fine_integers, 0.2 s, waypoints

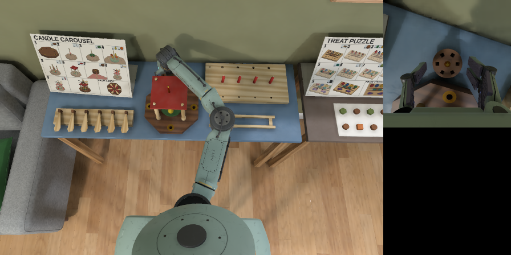R 910 142 43, 24 8 -97, 30 -95 0, 88. Base. Camera 202 3 1236, 33 1 -94, 2 -100 0
91045,14240,4278,-30435,-4618,-3924,8834,0,0,0

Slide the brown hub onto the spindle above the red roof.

91381,14316,2920,-30436,-4614,-3956,8835,-3,16,1
